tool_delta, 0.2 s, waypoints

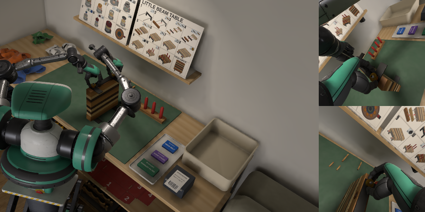R -111 1146 1497, 0 100 1, 68 0 74, 20, tips 14 29 124, 24 64 125, 6 64 125, -10 40 59, -21 40 53. L -207 1146 1381, -1 100 0, -93 -1 -37, 20, tips 16 -29 124, 23 -65 126, 7 -65 125, -9 -40 59, -21 -40 53. Base. Camera 2232, 9 67 74, 99 -14 0

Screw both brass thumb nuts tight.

R500500500500499536486t501502500i500499500m500499500r500500501l500500501 L500500500501500536486t500498500i500501500m500501500r500500501l500500500 B500500500
